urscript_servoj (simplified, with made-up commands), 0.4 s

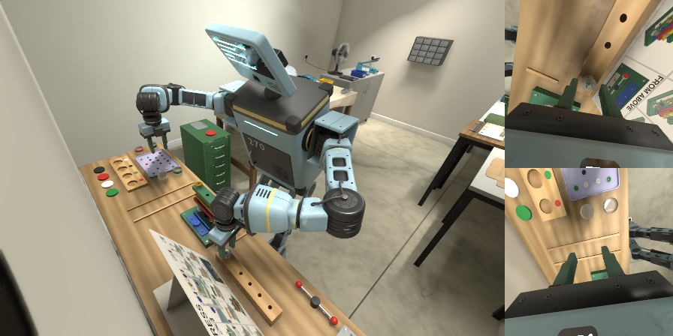R joints 108 68 -72 118 96 -104 -34, 414 -342 221, -1 -1 -100, -99 11 1, 46. L joints 110 38 -98 104 -94 82 -15, 483 170 84, 0 1 -100, 99 15 0, 40. Torso joints 442. Base. Camera 804 539 761, -62 -54 -58, -68 73 5
right: servoj([1.8890, 1.1910, -1.2521, 2.0603, 1.6689, -1.8171, -0.5883])
right: rq_move(149)
left: servoj([1.9266, 0.6601, -1.7178, 1.8086, -1.6473, 1.4246, -0.2638])
left: rq_move(161)
set_torso([0.442])
set_base([0.000, 0.000, 0.0000])

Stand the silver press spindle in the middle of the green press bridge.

left: servoj([1.8938, 0.6532, -1.7320, 1.7963, -1.6812, 1.3968, -0.2607])
